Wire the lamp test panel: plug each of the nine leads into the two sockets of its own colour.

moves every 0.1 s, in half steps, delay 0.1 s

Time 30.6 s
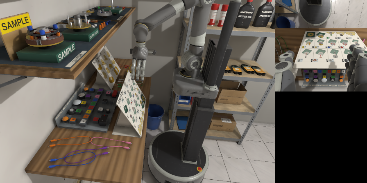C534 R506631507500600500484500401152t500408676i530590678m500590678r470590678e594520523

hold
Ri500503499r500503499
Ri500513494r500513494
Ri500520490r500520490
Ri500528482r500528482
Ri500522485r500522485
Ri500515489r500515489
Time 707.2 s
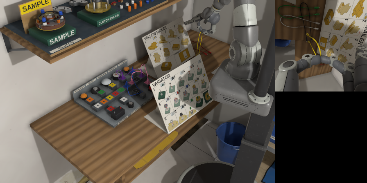C539 R595737695469591526425460553000t500489659i530607671m500507662r470595677e613606605

R436496448498498506500
R436496448498498506500
R436496446496498506500
R438496446496498506500
R438498446
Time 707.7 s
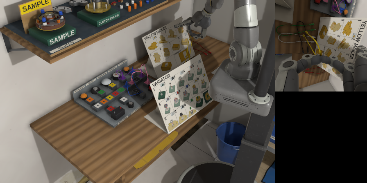C539 R577736680464590524427457553000t500489659i530607671m500507662r470595677e610601596

R440498444498500504500
R438498442
R440500442
R446500446
R468500466
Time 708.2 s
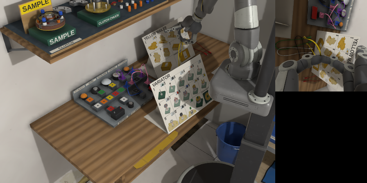C539 R562736665463590523428456553000t500489659i530607671m500507662r470595677e608599589

R490498490
R500500500
hold
hold
hold
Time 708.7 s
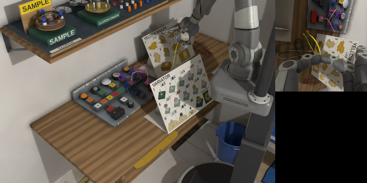C539 R559736662462590523428456553000t500489659i530607671m500507662r470595677e607598587

hold
R496500498
R474500474
R452500450
R442500438
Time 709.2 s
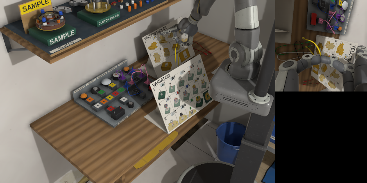C539 R554736657462590523428456553000t500489659i530607671m500507662r470595677e606597584

R440500438500502500500
R442500442500502500500
R442502440
R440500440
R442500440500500500500
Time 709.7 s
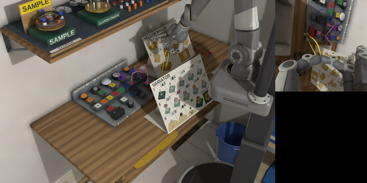C539 R538736640463590523428456554000t500489659i530607671m500507662r470595677e602596577

R444500440
R444500442502502498500
R444500446e472502472
R440500442e472504472
R440500440e470504468
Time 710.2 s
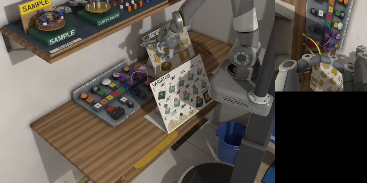C539 R524737626464590524428457554000t500489659i530607671m500507662r470595677e597596571

R444500442e470504468
R446500444500502500500e470506468
R444502442e470508468
R442502440e468508464
R440500440e466510460
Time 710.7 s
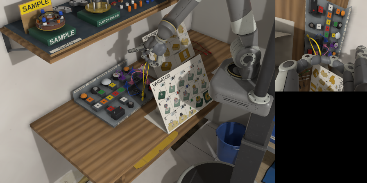C539 R509737610465590525428457555000t500489659i530607671m500507662r470595677e588598562

R440500440e468512458
R442500440e468514458
R442500440502500502500e470514458
R442500440e470516460
R442500442500500502500e470518462
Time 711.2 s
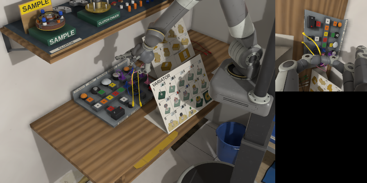C539 R491737591465590526429456554000t500489659i530607671m500507662r470595677e577602548

R440500442500498502500
R440500442
R442500442500500504500
R442502442
R442502442500498502500
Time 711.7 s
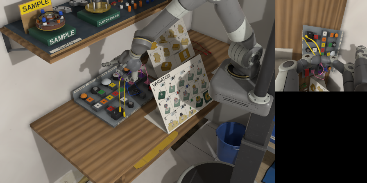C539 R476737576463589526429455554000t500489659i530607671m500507662r470595677e571607539

R444500444500498502500
R450498452
R464498464500498502500
R484500484
hold
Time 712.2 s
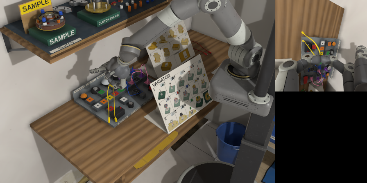C539 R463737563462589526429454553000t500489659i530607671m500507662r470595677e565613531

hold
hold
hold
hold
R500500502
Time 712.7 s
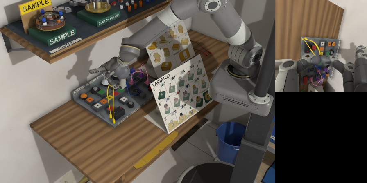C539 R463737563462589526429454553000t500489659i530607671m500507662r470595677e565613531

hold
hold
hold
hold
hold
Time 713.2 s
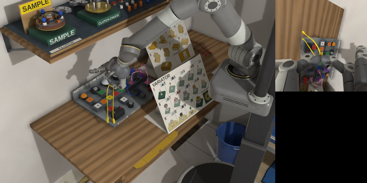C539 R463737564461589526429454553000t500489659i530607671m500507662r470595677e565613531

hold
hold
hold
hold
hold
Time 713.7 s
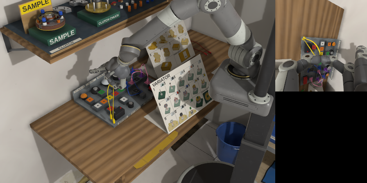C539 R463737564461589526429454553000t500489659i530607671m500507662r470595677e565613531

hold
hold
hold
hold
hold
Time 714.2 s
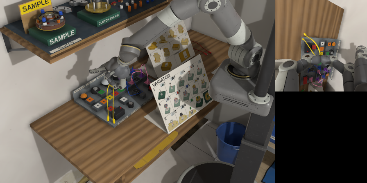C539 R463737564461589526429454553000t500489659i530607671m500507662r470595677e565613531

hold
hold
hold
R486504490
R468508480502498502500
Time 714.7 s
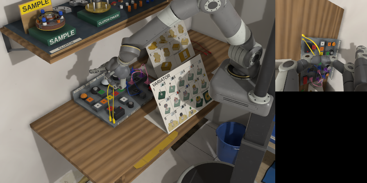C539 R462738563461589526429454553000t500489659i530607671m500507662r470595677e564614531

R452512468504496504500
R442514460506496506500
R438514460506496506500
R436514460504496506500
R434516462504494506500
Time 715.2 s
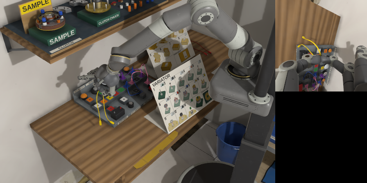C539 R446742552457586528429449549000t500489659i530607671m500507662r470595677e555625522

R432516464506492506500
R432518466506490508500
R432518468506488510500
R432518472508486512500
R432520474508484512500
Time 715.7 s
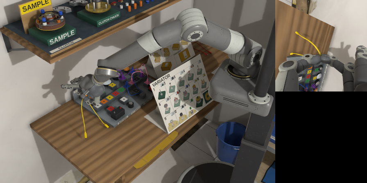C539 R428746544450581529429442540000t500489659i530607671m500507662r470595677e548636518

R432520474508484512500
R430522478508484512500
R432526482508484510500
R436532490508482506500
R450544510508478500500
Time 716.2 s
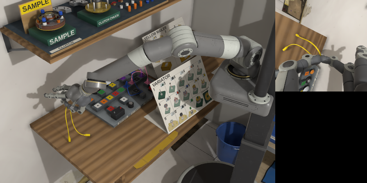C539 R409753537439575527429433524000t500489659i530607671m500507662r470595677e539652516

R470554530506474494500
R498556546502472486500
R522552550500472482500
R542548542496478480500
R554544530492484480500
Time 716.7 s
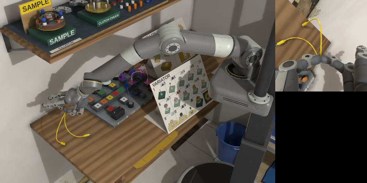C539 R407768546443580516419442503000t500489659i530607671m500507662r470595677e530659533

R560542522492488482500
R564540518492492482500
R566540514492494482500
R564540512494494482500
R564540512498496480500
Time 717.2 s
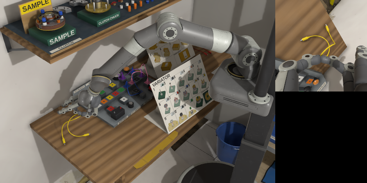C539 R426781551457590505410457498000t500489659i530607671m500507662r470595677e530653551

R566542510500498480500
R564542510502500480500
R564542510502500480500
R562542508502498480500
R562544508500498482500
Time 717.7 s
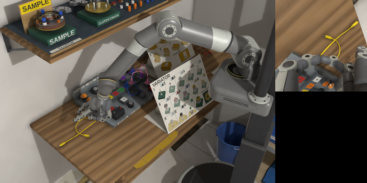C539 R444793554475597506403475496000t500489659i530607671m500507662r470595677e529654553

R560546506498496486500
R556544506498496488500
R548538506496496490500
R536530502
R520516502498498498500
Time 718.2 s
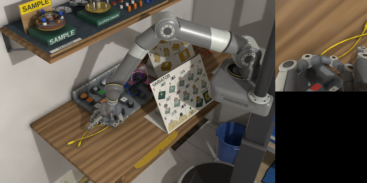C539 R458804556484599503401484494000t500489659i530607671m500507662r470595677e528656557

hold
hold
hold
R498498500500500496500m500485490
R498498500498500492500t500503496i500505496m500493493r500508496
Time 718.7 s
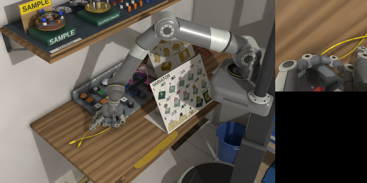C539 R459804555485599502401485493000t500489659i530607671m500507662r470595677e528656557

R500500500498500492500t500491500i500510493m500508497r500520488
R500500502498502492500t500484501i500517486m500518498r500521488
R500500500498500492500t500482502i500517486m500520499r500516489
R498500500500500492500t500488500i500512490m500514500r500514489
R498500500500500492500i500507494m500506500
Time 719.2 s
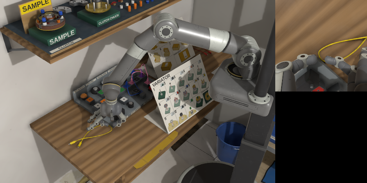C539 R459804555493600501400493493024t500475659i530618663m500523660r470616664e527659559

R498500500498500492500i500503497
R500500502498500492500t500500499i500504496
R500498502498500492500
R500494500i500503497
R500488500i500503497
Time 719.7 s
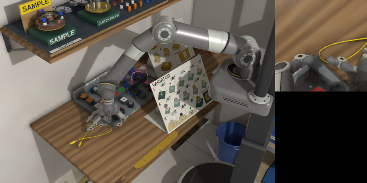C539 R459804556500600500400500494030t500472657i530620661m500526660r470624657e526663560

R500474500
R500462500i500503497
R500450500i500503497
R500446500i500503497
R500464500i500503497
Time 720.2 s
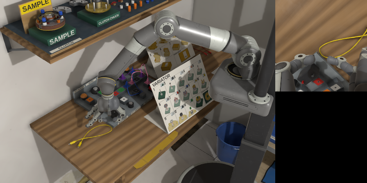C539 R459793556500600500400500494030t500472657i530617664m500526660r470624657e529654561

Ri500504496
R500500500i500505496
Ri500506495
hold
Ri500505496
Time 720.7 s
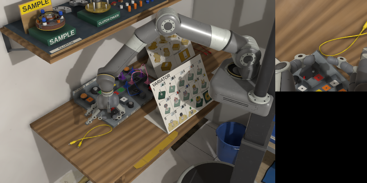C539 R459791555500600500400500494030t500472657i530619662m500526660r470624657e529653561

Ri500505496e502504500
Ri500505496
R500498500i500503497e504504500
Re506506500
Re506508500
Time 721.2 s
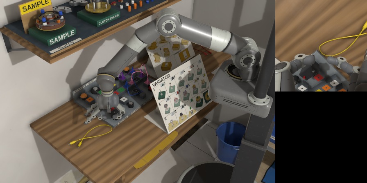C539 R459792555500600500400500494030t500472657i530623658m500526660r470624657e530654561

Re508508500
Re508510500
R502498500e510512500
Re512512500
Re512516500
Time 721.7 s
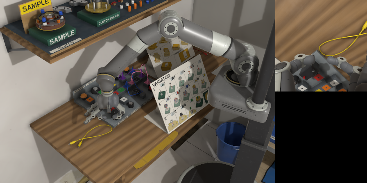C539 R459791555500600500400500494030t500472657i530624657m500526660r470624657e532656561

Re512516500
Re512518500
Re512518500
Re512520500
Re512520498
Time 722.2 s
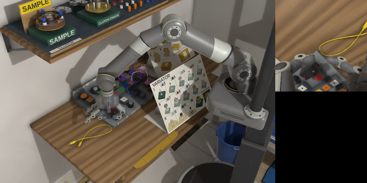C539 R459791555500600500400500494030t500472657i530624657m500526660r470624657e536661561

Re512522498
Re512522500
Re512522500
Re512522498
Re512524498
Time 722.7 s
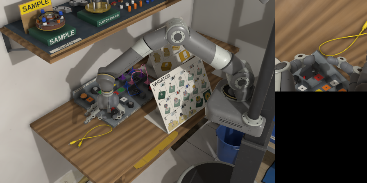C539 R459791555500600500400500494030t500472657i530624657m500526660r470624657e540666561

Re512524500
Re512524500
R500500502e512524498
Re510522500
Re508518500
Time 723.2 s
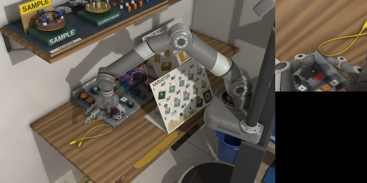C539 R459791556500600500400500494030t500472657i530624657m500526660r470624657e544672560

Re506516498
R500502500e504516498
Re502512500
hold
Re500506500
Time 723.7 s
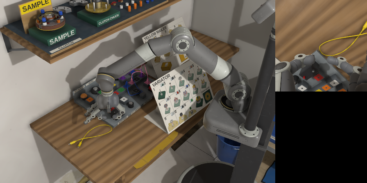C539 R459791556500600500400500494030t500472657i530624657m500526660r470624657e546676560

hold
hold
R500500500
hold
hold
R484504490506510510500t500501500m500499500
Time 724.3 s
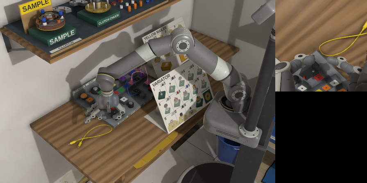C539 R459791556500600500400500494030t500472657i530624657m500526660r470624657e546677560

R470508482512520522500
R468508476514526532500t500503499i500497503m500495498r500497503
R468508478514532538500t500501500i500501500m500499500r500501500
R464508476504542542500t500503499i500497502m500495498r500497502
R458510472492548544500t500501501i500501499m500500502r500501499
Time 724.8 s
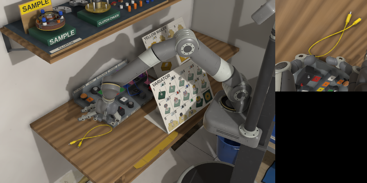C539 R449793550473595513407471521025t500474657i530623658m500523659r470624658e550673547

R458512476480548544500t500501500i500501499m500498500
R460512478472544544500t500501501m500501502
R462510480466536542500i500505496r500505496
R462512480462530538500
R462514482458526536500i500502498
